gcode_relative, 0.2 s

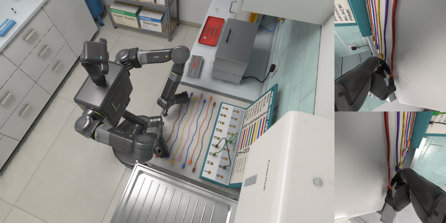R 352 -192 5, -25 -78 -57, 97 -22 -13, 2, tips 18 35 106, 18 59 108, 6 44 71, -10 40 63, -21 39 57. L 362 267 6, -21 79 -58, -98 -16 13, 2, tips 19 -34 106, 20 -58 107, 6 -43 71, -10 -40 64, -21 -39 58. Base. Camera 589 -397 1222, -21 38 -90, 93 36 -7

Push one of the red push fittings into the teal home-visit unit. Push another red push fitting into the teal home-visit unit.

T1 G91 G1 X0.1 Y-0.4 Z1.3 A0.0 B0.0 C0.0 S0.0
T1 M100 (thumb) 0.2 2.1 -1.8
T1 M100 (index) 0.6 -3.1 -1.3
T1 M100 (middle) 0.1 0.1 -2.7
T1 M100 (ring) 0.1 0.0 -2.6
T1 M100 (little) 0.6 1.0 -2.4
T2 G91 G1 X-0.3 Y-0.1 Z1.2 A0.0 B0.0 C0.0 S0.4
T2 M100 (thumb) 0.2 -1.6 -1.3
T2 M100 (index) 0.1 2.7 -1.4
T2 M100 (middle) 0.0 -0.1 -2.7
T2 M100 (ring) 0.0 0.0 -2.7
T2 M100 (little) 0.4 0.0 -2.4
